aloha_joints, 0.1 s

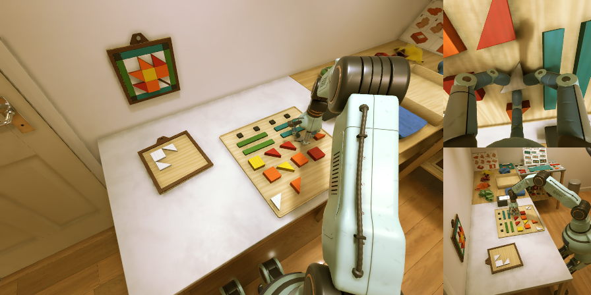R joints 41 46 77 9 50 -6, 432 -395 10, 0 0 -100, 77 -64 0, 24, tips 0 -21 132, 17 10 133, -17 10 133. Torso joints 221. Base. Camera 45 177 664, 58 -27 -77, -43 -90 0
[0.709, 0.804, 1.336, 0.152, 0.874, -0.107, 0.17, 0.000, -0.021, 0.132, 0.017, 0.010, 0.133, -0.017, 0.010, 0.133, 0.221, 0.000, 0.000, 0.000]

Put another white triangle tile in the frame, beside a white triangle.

[0.710, 0.798, 1.337, 0.151, 0.880, -0.107, 0.07, 0.000, -0.015, 0.129, 0.009, 0.005, 0.127, -0.009, 0.005, 0.127, 0.221, 0.000, 0.000, 0.000]
